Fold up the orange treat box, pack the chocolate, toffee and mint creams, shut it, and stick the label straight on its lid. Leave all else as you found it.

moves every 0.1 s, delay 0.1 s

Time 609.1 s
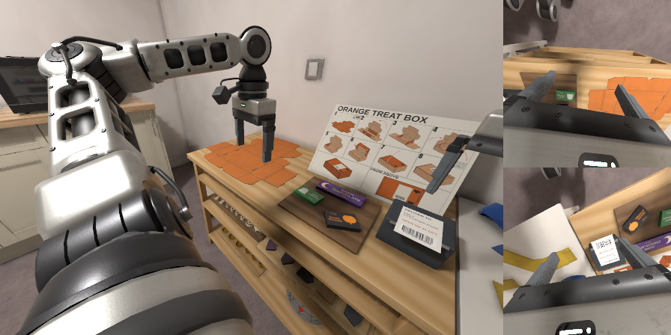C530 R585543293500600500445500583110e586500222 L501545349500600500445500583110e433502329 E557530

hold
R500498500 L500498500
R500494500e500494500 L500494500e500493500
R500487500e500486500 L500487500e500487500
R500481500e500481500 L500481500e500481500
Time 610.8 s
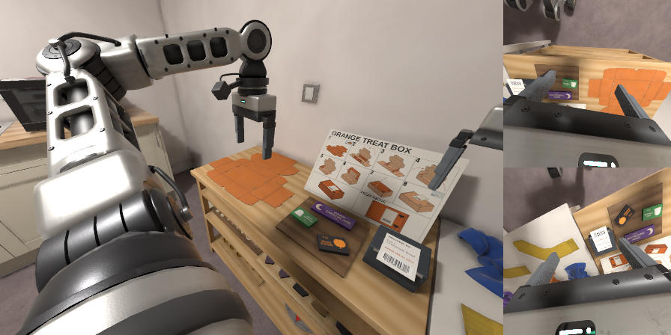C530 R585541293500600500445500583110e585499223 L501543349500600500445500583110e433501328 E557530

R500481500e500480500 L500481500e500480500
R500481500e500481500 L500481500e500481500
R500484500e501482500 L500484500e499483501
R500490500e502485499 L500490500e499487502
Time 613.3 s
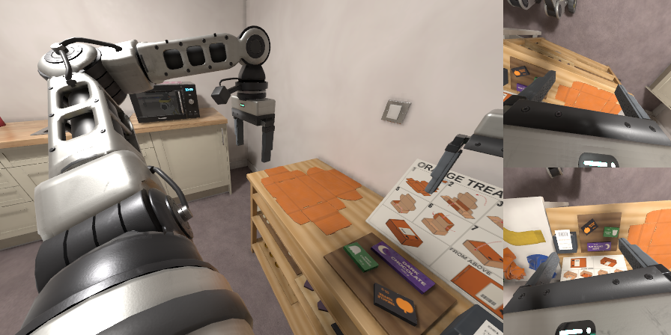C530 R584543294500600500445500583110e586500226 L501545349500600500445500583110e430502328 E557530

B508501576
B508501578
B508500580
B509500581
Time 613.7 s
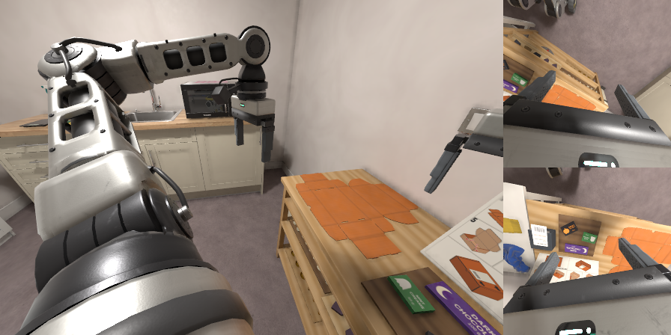C530 R584543294500600500445500583110e586500226 L501545349500600500445500583110e430502327 E557530

B509501583
L499500500 B509501584
B509501585
B509501585
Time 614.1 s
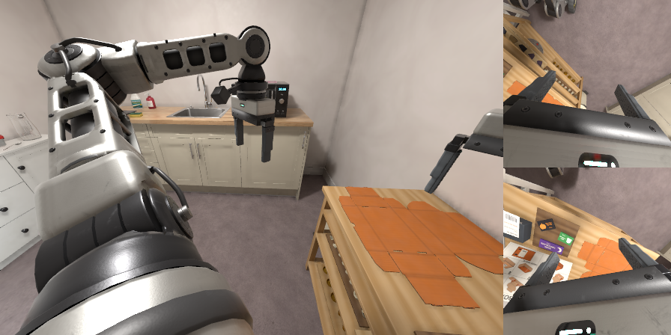C530 R584543294500600500445500583110e586500226 L501545349500600500445500583110e429503327 E557530

B509501585
B509500585
B509500583
B509501582
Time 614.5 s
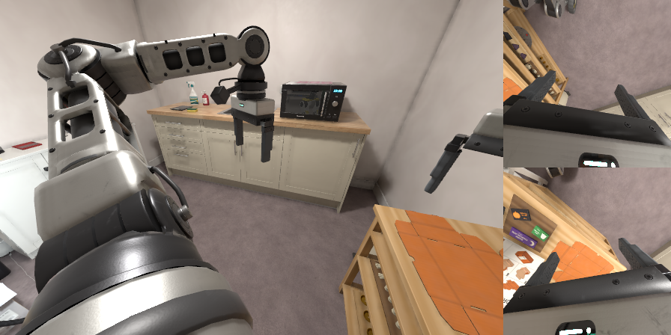C530 R584543294500600500445500583110e586500223 L501545349500600500445500583110e432503329 E557530

B509501580
B508500578
B508500575
B508501572
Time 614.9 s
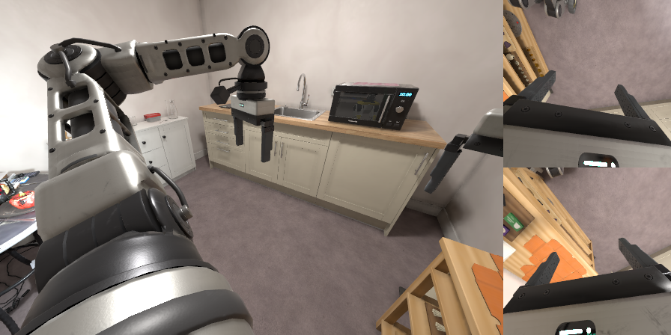C530 R584543294500600500445500583110e586500226 L501545349500600500445500583110e430503327 E557530

B507501568
B507500565
L500499499 B506500561
B506500557
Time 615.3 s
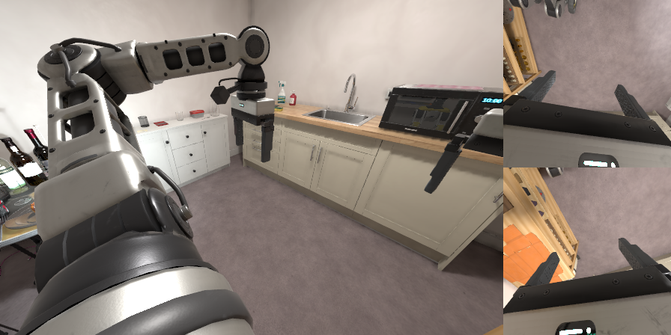C530 R584543294500600500445500583110e586500225 L501545349500600500445500583110e430503327 E557530

L501500500 B506501552
B505500547
B504500542
R500500499 B504500537
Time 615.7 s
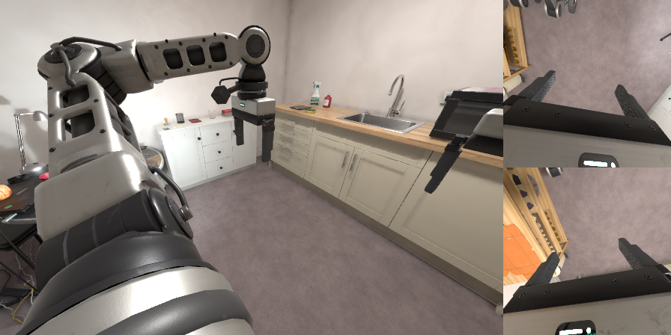C530 R584543294500600500445500583110e586500224 L501545349500600500445500583110e431502328 E557530

L500500500 B504500531
R501500500 B503500525
B502500520
B501500515
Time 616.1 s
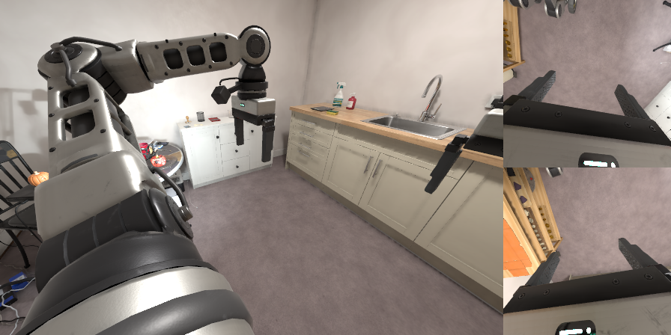C530 R584543294500600500445500583110e586500223 L501545349500600500445500583110e432502328 E557530

R500500499 L501500500 B501500509
hold
B506500500
B514500499
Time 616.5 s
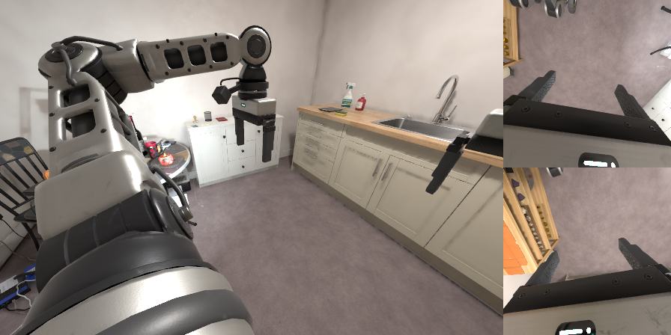C530 R585543293500600500445500583110e587500223 L501545349500600500445500583110e434502329 E557530

B523500499
B531500500
B539500500
B546500500
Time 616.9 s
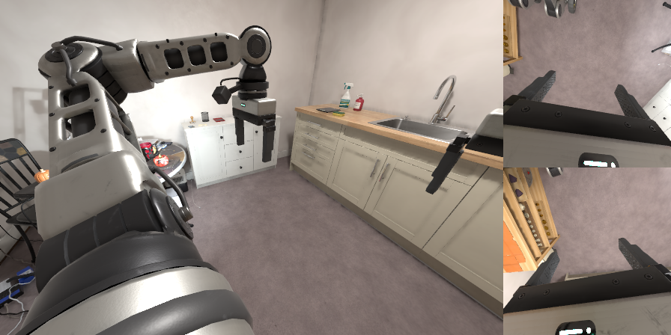C530 R585543293500600500445500583110e588500224 L501545349500600500445500583110e435502330 E557530

B552500500
B557500500
B561500499
B565500499
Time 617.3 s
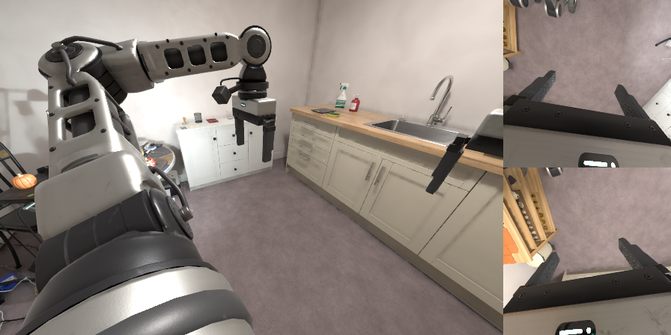C530 R585543293500600500445500583110e589500224 L501545349500600500445500583110e436502331 E557530

B568500500
B570500500
B570500500
B569500499
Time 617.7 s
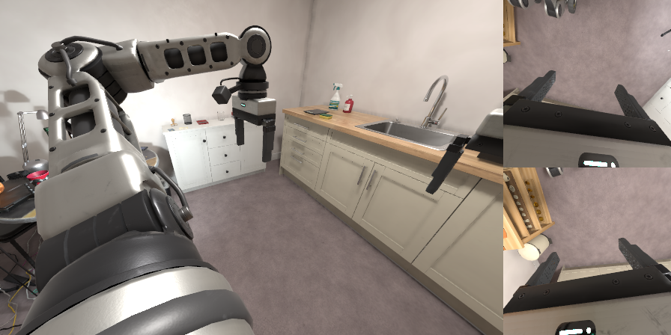C530 R585543293500600500445500583110e589500224 L501545349500600500445500583110e436502331 E557530

R500500500 B567500499
B564500500
B560500500
B556500500
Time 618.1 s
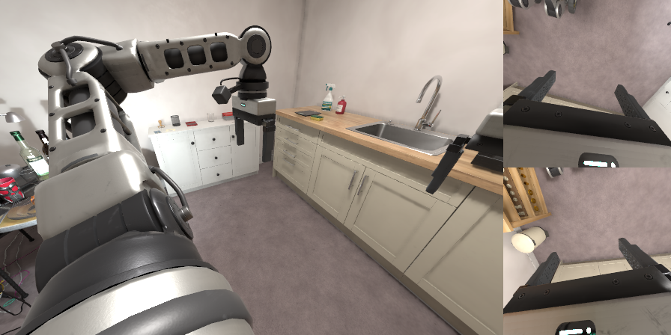C530 R585543293500600500445500583110e588500224 L501545349500600500445500583110e436502330 E557530

B551500499
B544500500
B536500500
B528500500
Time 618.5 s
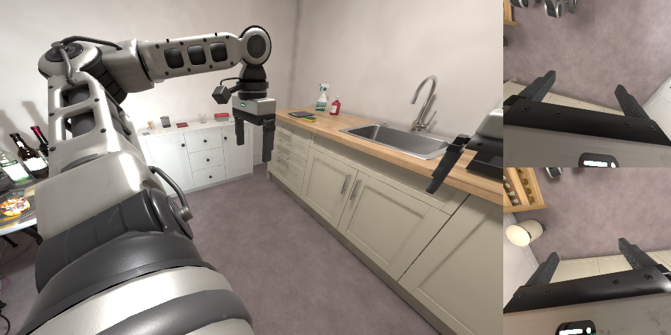C530 R584543293500600500445500583110e587500223 L501545349500600500445500583110e434502330 E557530

B521500500
B512500500
B504500499
B501500495
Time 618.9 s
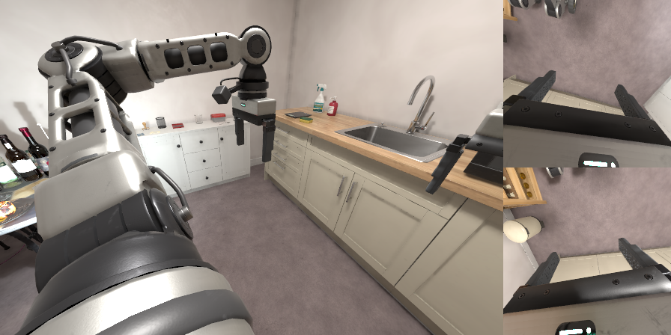C530 R584543293500600500445500583110e586500222 L501545349500600500445500583110e433502329 E557530

B501500490
B502500483
B503500477
B503500471
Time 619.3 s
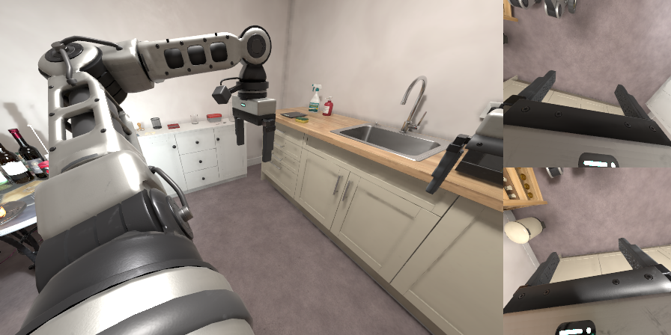C530 R585543293500600500445500583110e586500221 L501545349500600500445500583110e434502329 E557530

L501500500 B504500465
R501500499 B505500458
B505500453
B505500448
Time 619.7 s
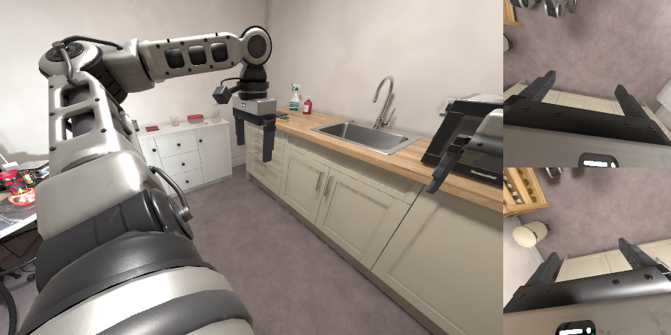C530 R585543293500600500445500584110e586500220 L501545349500600500445500583110e436502330 E557530

B506500443
B507499438
L501500500 B507499434
B507499430
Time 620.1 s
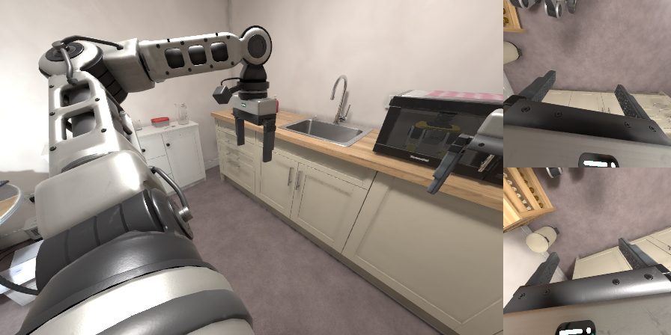C530 R585543293500600500445500583110e586500222 L502545349500600500445500583110e433502329 E557530

B508500426
L501500500 B508500423
B508500421
R500500499 B508499419
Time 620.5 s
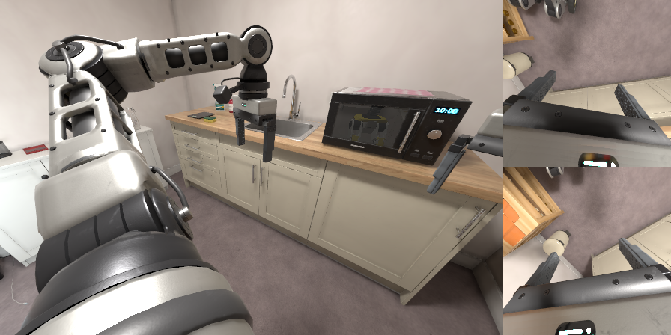C530 R585543293500600500445500583110e586500219 L502545349500600500445500583110e437501331 E557530

B509499418
B509499416
B509499415
B509499415
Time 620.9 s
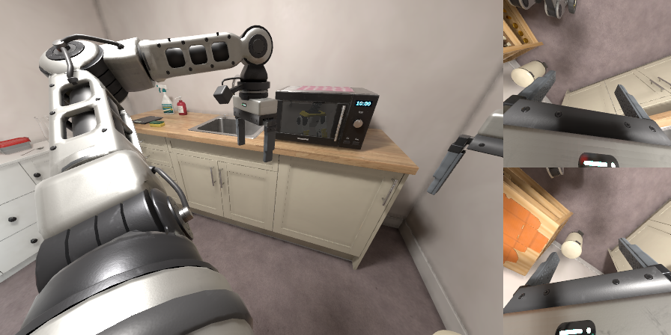C530 R585543293500600500445500583110e587500219 L502545349500600500445500583110e438501331 E557530

B509500416
B508500417
R500500500 B508499418
B508499420
